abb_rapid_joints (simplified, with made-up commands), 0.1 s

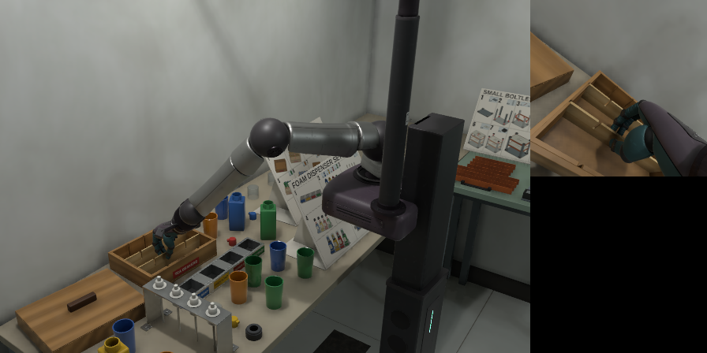R joints -65 79 -31 72 -37 14 98, 560 399 58, 10 -3 -99, 99 0 10, 10, tips 15 34 124, 25 59 125, 7 60 126, -10 43 56, -22 40 53. Torso joints 879. Base. Camera -637 1313 1026, 59 -69 -43, -76 -65 0
MoveAbsJ [-65.5,78.6,-30.8,72.2,-36.9,14.0,98.2], v10, fine, tool0;
g_MoveTo 9.9;
Set_thumb [15.3,34.5,124.2];
Set_index [24.7,59.1,125.3];
Set_middle [6.7,59.7,125.6];
Set_ring [-9.9,42.6,56.1];
Set_little [-21.8,40.1,53.2];
Set_torso [879.1];
Set_base [0.0,0.0,0.0];

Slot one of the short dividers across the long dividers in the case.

MoveAbsJ [-65.4,78.6,-30.8,72.2,-36.9,14.0,98.2], v10, fine, tool0;
g_MoveTo 11.1;
Set_thumb [15.4,34.2,124.2];
Set_index [23.7,59.8,125.4];
Set_middle [6.7,59.8,125.6];
Set_ring [-9.9,41.6,60.1];
Set_little [-22.0,40.2,55.7];
Set_base [-0.1,0.0,0.0];
